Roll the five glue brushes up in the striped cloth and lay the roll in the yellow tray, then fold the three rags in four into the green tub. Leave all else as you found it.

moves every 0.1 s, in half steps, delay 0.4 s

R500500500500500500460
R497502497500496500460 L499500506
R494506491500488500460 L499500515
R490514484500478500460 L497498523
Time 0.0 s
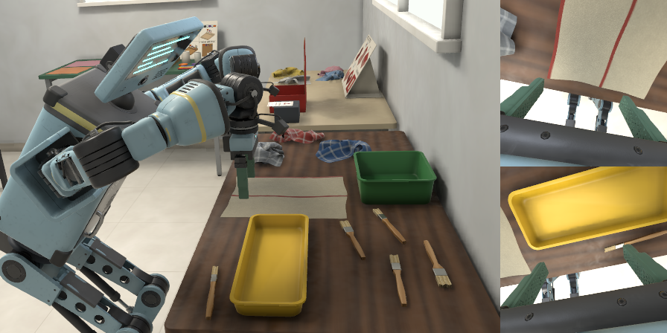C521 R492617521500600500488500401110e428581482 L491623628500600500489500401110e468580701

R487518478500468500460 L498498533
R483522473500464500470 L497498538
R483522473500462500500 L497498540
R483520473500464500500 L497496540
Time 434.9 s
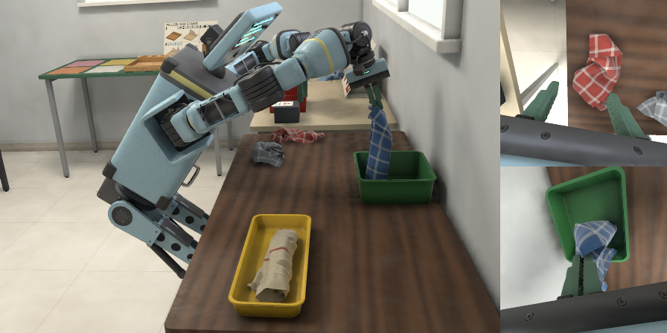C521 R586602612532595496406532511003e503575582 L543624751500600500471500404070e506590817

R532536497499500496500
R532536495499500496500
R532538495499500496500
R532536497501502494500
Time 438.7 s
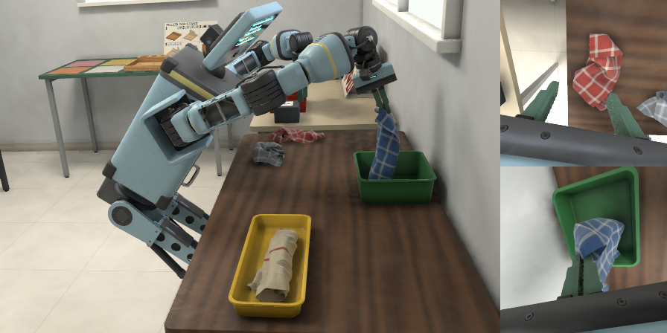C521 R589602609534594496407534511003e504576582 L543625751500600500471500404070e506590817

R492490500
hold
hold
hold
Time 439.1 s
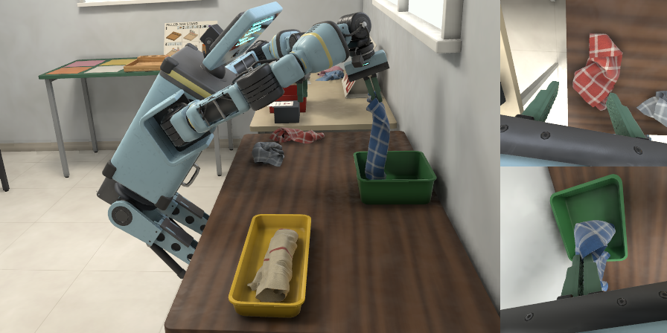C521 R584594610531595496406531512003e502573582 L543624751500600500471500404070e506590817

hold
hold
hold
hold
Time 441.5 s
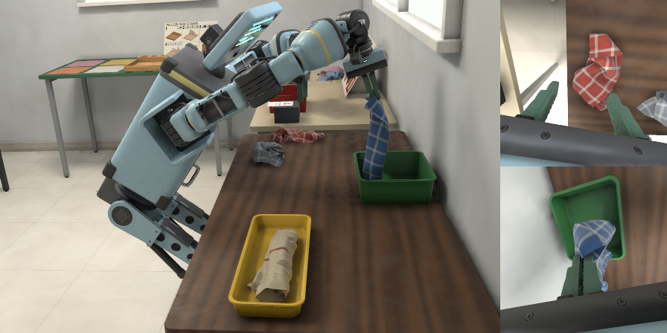C521 R583593610530595496406531512003e501572582 L543624751500600500471500404070e506590817

R506508499
R513518495500500498500
R523530493
R529536491499500496500
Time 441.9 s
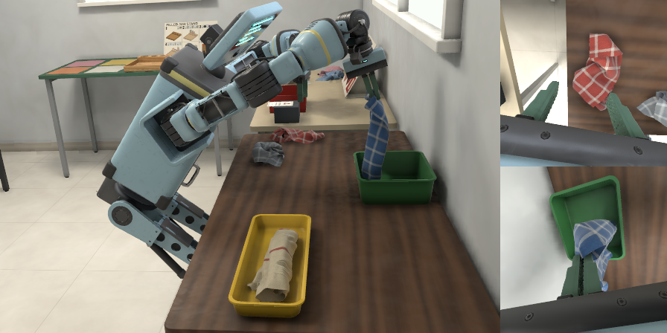C521 R583593610530595496406531512003e501572582 L543624751500600500471500404070e506590817

R533538492
R533536492501500496500
R535536494501500494500
R536536496
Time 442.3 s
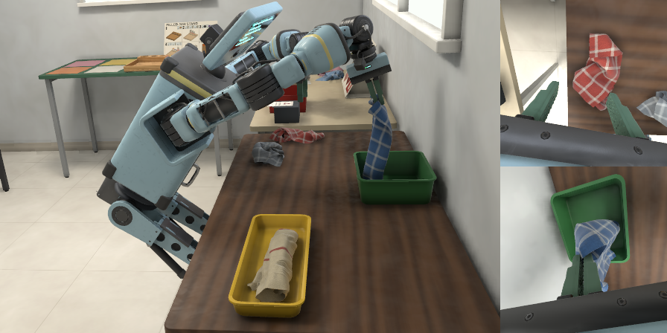C521 R586598608531595496406532511003e502573582 L543624751500600500471500404070e506590817

R536536496499500496500
R534536496499500494500
R536536496499500494500
R536536496499500494500
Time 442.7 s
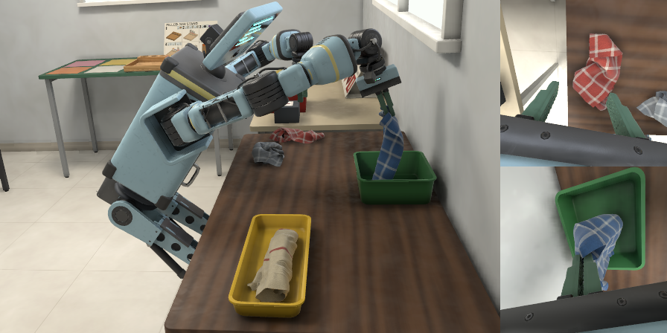C521 R593606607535594496407535511003e505578583 L543624751500600500471500404070e506590817

R536536496501500494500e513514511
R534538496501500494500
R532536497498500492500
R534538496498500492500
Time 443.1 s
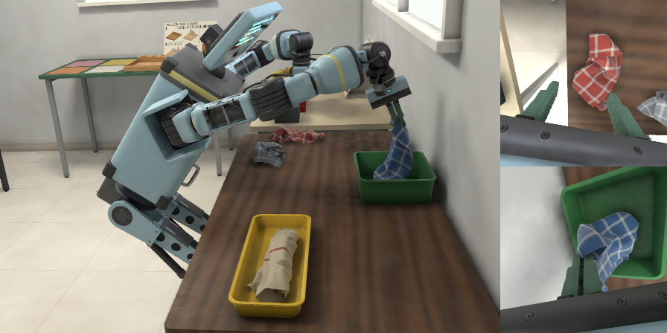C521 R601614606538593495408538511003e509582585 L543624751500600500471500404070e506590817

R534538496498500492500
R532538497501500494500
R526530496501500494500
R518522498
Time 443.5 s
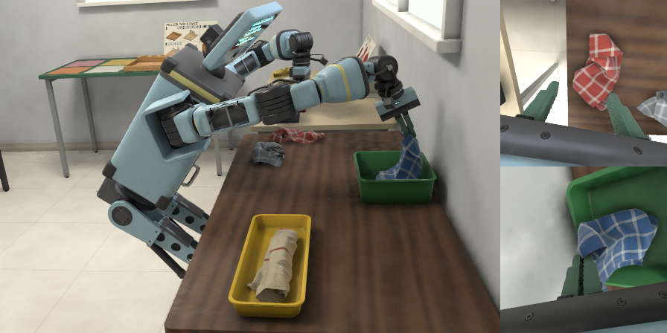C521 R608622605542591495410542510003e512586588 L543624751500600500471500404070e506590817

R508510498
R502504500500500498500
hold
R500500500
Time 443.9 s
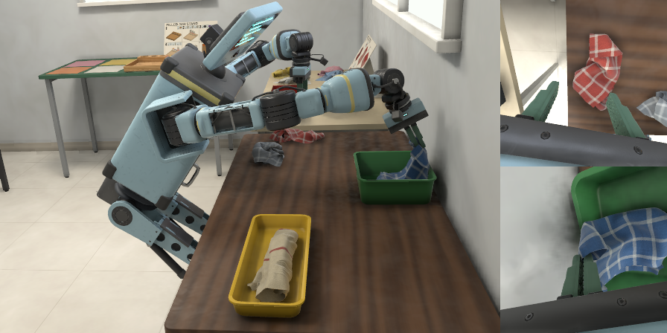C521 R615629604546589495412546510003e515591590 L543625751500600500471500404070e506590817

hold
R499500502
R491502504501500504500
R481506507500500508500
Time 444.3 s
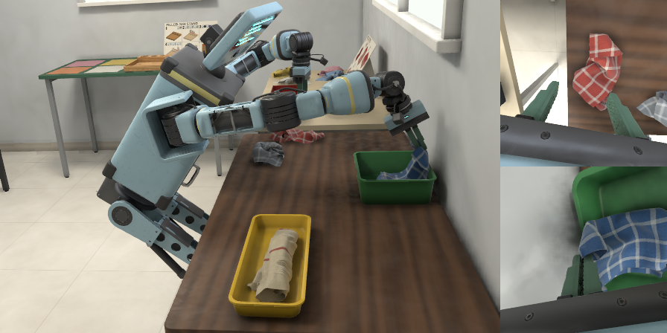C521 R615630604547588495412547510003e515592590 L543624751500600500471500404070e506590817

R470510511501500512500
R460514514502502516500
R459518516502500518500e492494492
R461522516502500518500
R462526513502500518500
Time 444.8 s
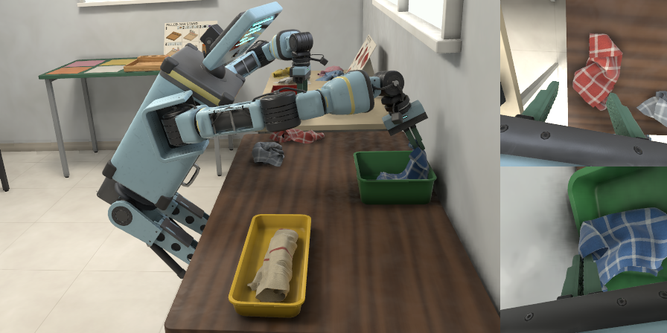C521 R613631605544590495411545510003e515592590 L543624751500600500471500404070e506590817

R466530512504500518500
R468534512504500516500
R468534512502500516500
R470534511502500516500
